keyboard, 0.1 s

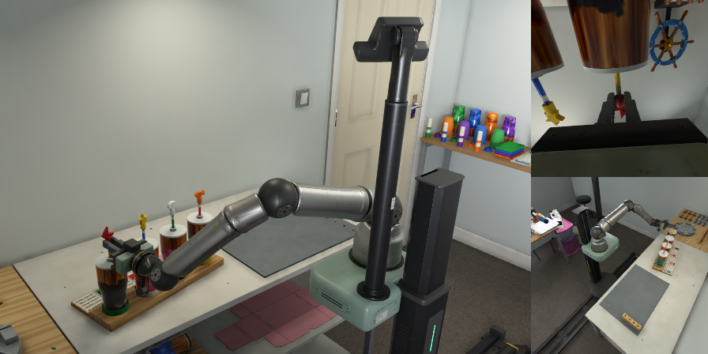R -419 736 1290, -79 -8 61, -61 0 -79, 15. Base. Camera 986, 1 38 93, 100 -2 0

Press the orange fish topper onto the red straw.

> r1 x15
